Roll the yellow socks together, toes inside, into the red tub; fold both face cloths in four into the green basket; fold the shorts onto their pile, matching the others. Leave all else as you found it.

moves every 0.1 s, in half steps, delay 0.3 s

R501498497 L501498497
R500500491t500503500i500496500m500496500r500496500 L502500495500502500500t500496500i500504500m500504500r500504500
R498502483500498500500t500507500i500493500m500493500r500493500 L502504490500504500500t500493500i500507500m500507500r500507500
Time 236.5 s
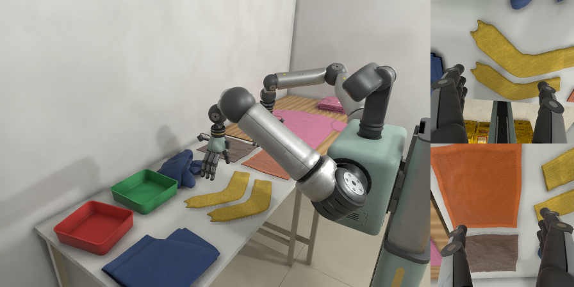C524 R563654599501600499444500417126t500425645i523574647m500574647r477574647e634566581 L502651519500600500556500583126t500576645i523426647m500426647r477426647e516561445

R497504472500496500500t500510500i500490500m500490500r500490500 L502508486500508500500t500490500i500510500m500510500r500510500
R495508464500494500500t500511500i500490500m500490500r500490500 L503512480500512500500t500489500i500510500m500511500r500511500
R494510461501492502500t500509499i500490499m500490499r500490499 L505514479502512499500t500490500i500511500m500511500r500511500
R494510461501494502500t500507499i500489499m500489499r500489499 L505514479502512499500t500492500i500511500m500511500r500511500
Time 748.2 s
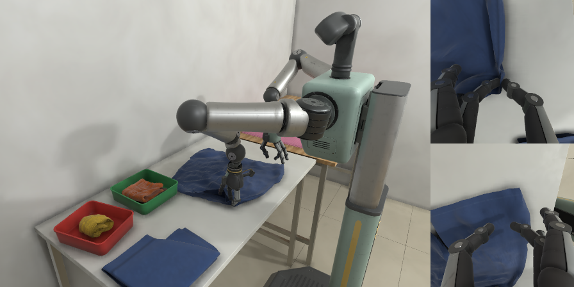C524 R572673589508600495582491443028t500476645i523571648m500522646r477569649e607559638 L518685508498600505540505408000t500507646i523422645m500490648r477422645e485572453

Ri500484502r500484502
Ri500485501r500486501
Ri500488501r500489500
R501498497i500490500r500492499
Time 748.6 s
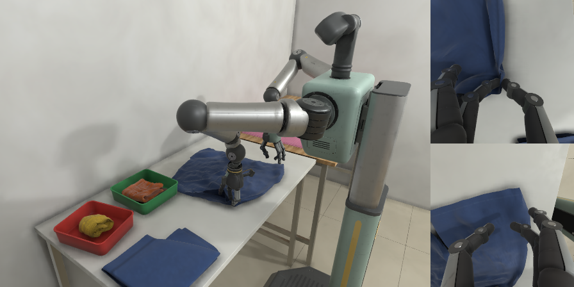C524 R572673589508600495582491443028t500477645i523551653m500522646r477549653e607559638 L518685508498600505540505408000t500507646i523422645m500490648r477422645e485572453

Ri500492499r500494499
Rr500494499
Ri500495499r500495499
Ri500495499r500495498
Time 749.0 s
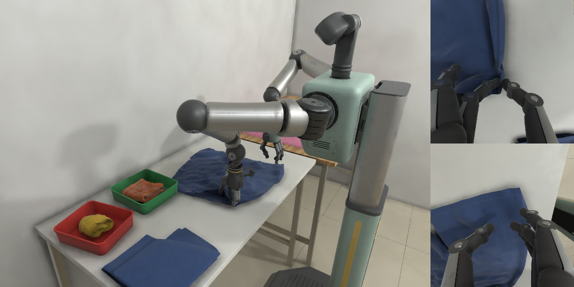C524 R572673589508600495582491443028t500476645i523538653m500522646r477537653e606559638 L518685508498600504540505408000t500507646i523422645m500490648r477422645e485572453

R510506488502500504500i500495498r500496498e499516503
R525518469504500507500r500496498e496538506
R536524457507498510500i500496498r500495498e482542500
R537526454507498510500i500496498r500495498e469534491
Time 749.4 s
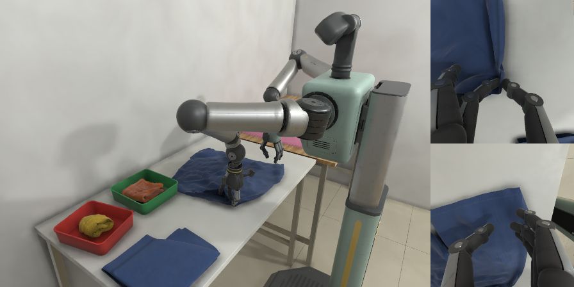C524 R572673588507600495582491443028t500476645i523532652m500522646r477531651e606559638 L518685508498600504540505408000t500507646i523422645m500490648r477422645e485572453

R533528459505500511500i500495498r500495498e470538490
R525526469505500511500i500495498r500495498e479548495
R520526477507500510500i500496498r500496498e479556495
R517526480507500510500i500496498e475546490
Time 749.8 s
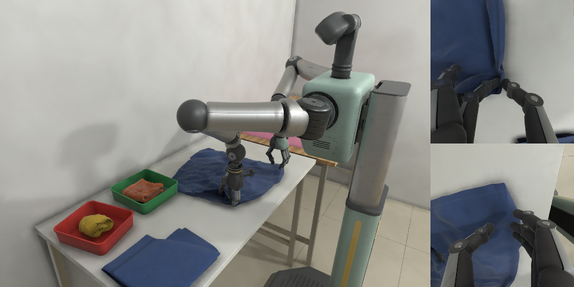C524 R580679579499600500582501443028t500476645i523526649m500522646r477525649e601569638 L518685508498600505540505408000t500507646i523422645m500490648r477422645e485572453

R514524484504500507500e479530490
R509520491502500504500i500499499e490520494
R505512497e499512498 L502498499
R502504499e502504499
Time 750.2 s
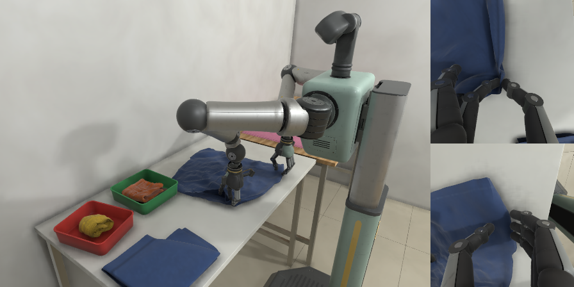C524 R583684575493600504582508444028t500476645i523522647m500522646r477521647e598577636 L518685508498600504540505408000t500507646i523422645m500490648r477422645e485571453

Re503504501
hold
hold
R500502500
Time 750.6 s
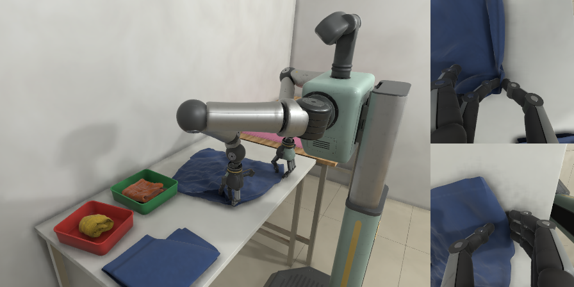C524 R584687574492600505582509444028t500476645i523521647m500522646r477521647e596580635 L518685508498600504540505408000t500507646i523422645m500490648r477422645e485572454

R502508499
R502506499
hold
Rr500502501
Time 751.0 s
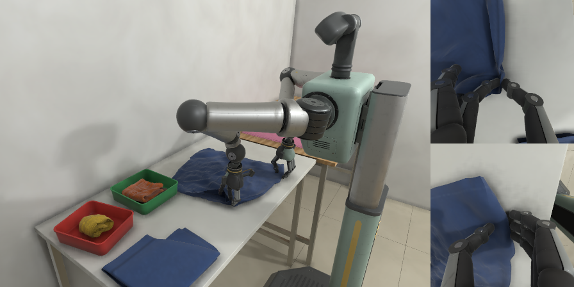C524 R584688574493600505582509444027t500476645i523521646m500521646r477521646e596581635 L518685508498600505540505408000t500507646i523422645m500490648r477422645e485572453

Ri500502501
Rt500508500
Rt500515499i500493501m500493501r500493500
Ri500494501m500491499r500493501
Rt500514498m500490499
Rm500489497
Ri500500501m500489497
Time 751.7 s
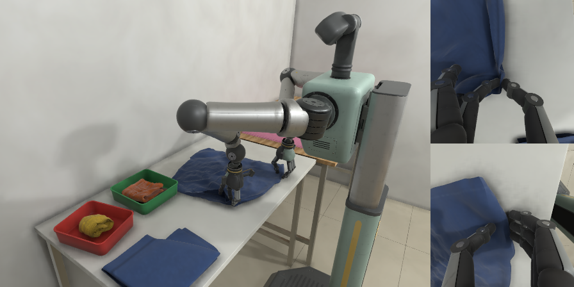C524 R584688574493600505582508444017t500484645i523519647m500519647r477519647e596581635 L518685508498600505540505408000t500507646i523422645m500490648r477422645e485572453

Rm500490497r500500501
Rr500499501
hold
Rm500493497
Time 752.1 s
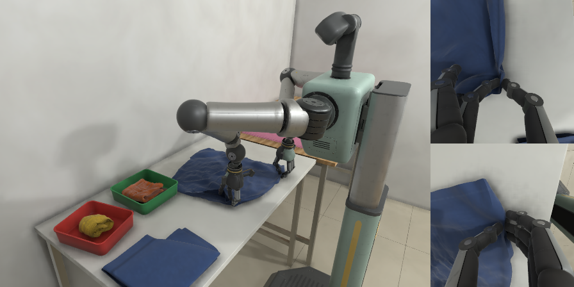C524 R584688574493600505582509444000t500493644i523515647m500510645r477514647e596581635 L518685508498600505540505408000t500507646i523422645m500490648r477422645e485572453

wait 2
Rr500501501
R500498500
R497490504500500500500 Le500508491
R497482504499500498500r500498500 L500496500e501512488
R496476502 Le501516484
R493472504499500498500 L504496498502500499500
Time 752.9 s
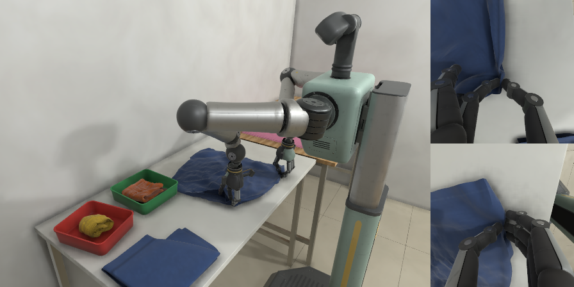C524 R583687574493600505582509444000t500492644i523515648m500510646r477514648e597580635 L518685508498600504540505408000t500507646i523422645m500490648r477422645e485572453

R485468510499500498500i500499500 L502494499
R479464513498500496500 L500492500501500502500
R479464513 L500490500501500502500
R478464514499500498500 L501490502
